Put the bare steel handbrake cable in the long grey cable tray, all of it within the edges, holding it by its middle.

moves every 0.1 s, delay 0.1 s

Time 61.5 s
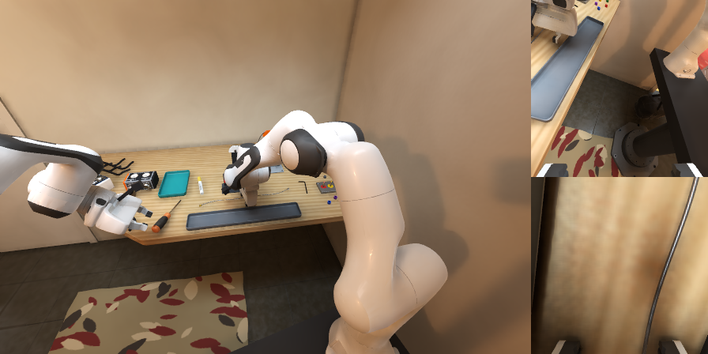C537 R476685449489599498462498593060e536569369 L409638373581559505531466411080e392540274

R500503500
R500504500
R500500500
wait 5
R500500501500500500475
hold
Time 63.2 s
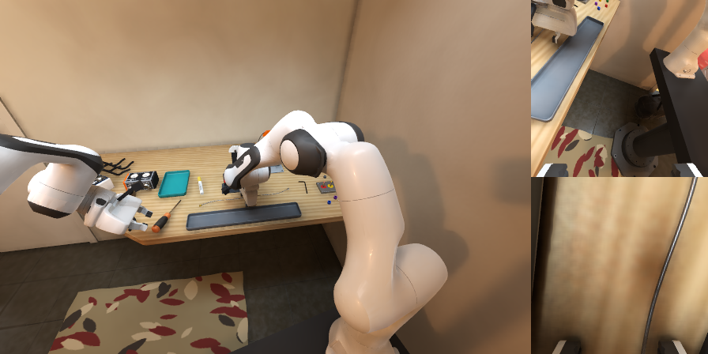C537 R476685449489599497463498593049e536569369 L409638372581559505531466411080e392540274

hold
R500500500501500500465
hold
R500500499500500500500
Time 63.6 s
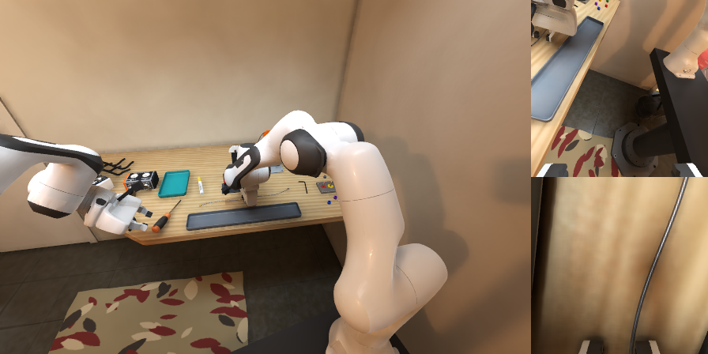C537 R476685449489599498463498593014e536569369 L409638372581559505531466411080e392540274

hold
hold
hold
R500492497500501500500
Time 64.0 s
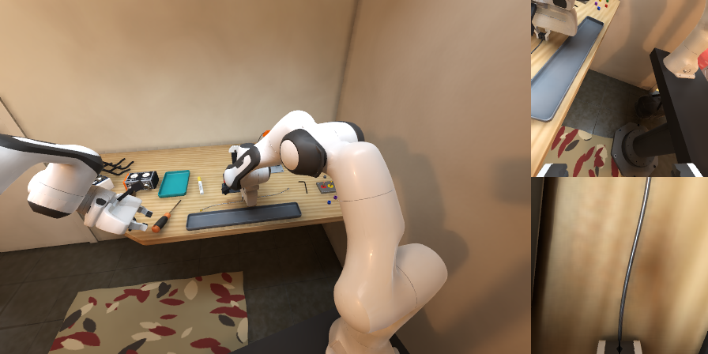C537 R476685449489599498463498593001e536569369 L409638372581559505531466411080e392540274

R500482493500503500500
R499469488500505499500
R500463484500506499500
R499461481500506499500
